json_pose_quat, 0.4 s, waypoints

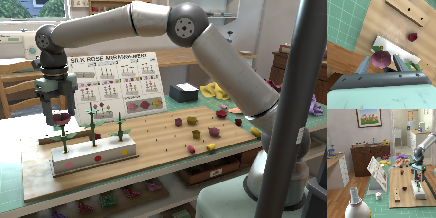R 424 497 186, 0 0 -100, 54 -84 0, 69. Camera -359 564 526, 82 -43 -39, -45 -89 3
{"arm": {"position": [0.424, 0.497, 0.186], "rotation": [0.000, -0.959, -0.282, 0.000], "gripper": 0.069}}

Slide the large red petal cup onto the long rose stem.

{"arm": {"position": [0.429, 0.466, 0.241]}}
